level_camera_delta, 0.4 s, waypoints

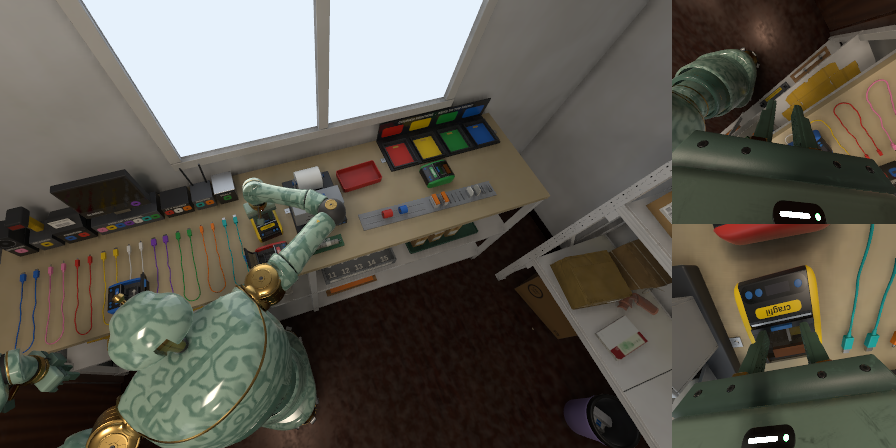R -257 1153 607, -1 100 1, -90 0 -44, 44. L -743 1046 34, 1 100 0, -82 1 57, 23. Base. Camera 2043, 3 89 45, 100 -3 0

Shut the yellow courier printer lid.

R497483496498499500542 L477500478500512500500 B500500500
